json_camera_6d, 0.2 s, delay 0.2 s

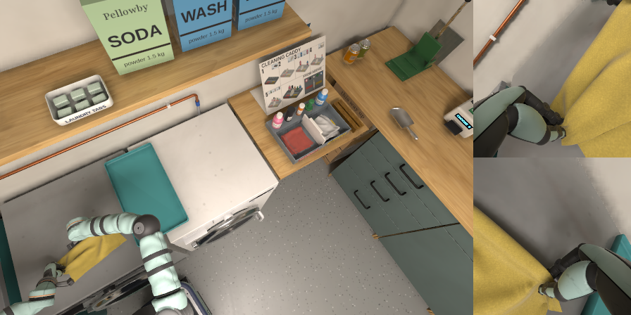R -602 322 1145, 26 60 76, -50 -59 63, 0, tips 13 32 105, 19 41 105, 3 41 105. L -745 478 1088, -6 36 93, 60 75 -25, 0, tips 12 -31 105, 20 -41 105, 4 -38 104. Base. Camera 1234, 4 -39 -92
{"right": {"position": [-0.602, 0.322, 1.145], "rotation": [-0.825, 0.546, -0.149, -0.503, -0.588, 0.634], "gripper": 0.000, "thumb": [0.013, 0.032, 0.105], "index": [0.019, 0.041, 0.105], "middle": [0.003, 0.041, 0.105]}, "left": {"position": [-0.745, 0.478, 1.088], "rotation": [0.794, -0.547, 0.265, 0.605, 0.755, -0.254], "gripper": 0.000, "thumb": [0.012, -0.031, 0.105], "index": [0.020, -0.041, 0.105], "middle": [0.004, -0.038, 0.104]}, "base": [0.000, 0.000, 0.000]}

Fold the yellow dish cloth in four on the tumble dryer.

{"right": {"position": [-0.603, 0.322, 1.146], "rotation": [-0.825, 0.546, -0.149, -0.503, -0.587, 0.634], "gripper": 0.000, "thumb": [0.014, 0.045, 0.101], "index": [0.017, 0.033, 0.101], "middle": [0.003, 0.038, 0.103]}, "left": {"position": [-0.748, 0.478, 1.093], "rotation": [0.793, -0.547, 0.267, 0.606, 0.755, -0.251], "gripper": 0.000, "thumb": [0.013, -0.044, 0.101], "index": [0.017, -0.032, 0.102], "middle": [0.004, -0.037, 0.104]}, "base": [0.000, 0.000, 0.000]}
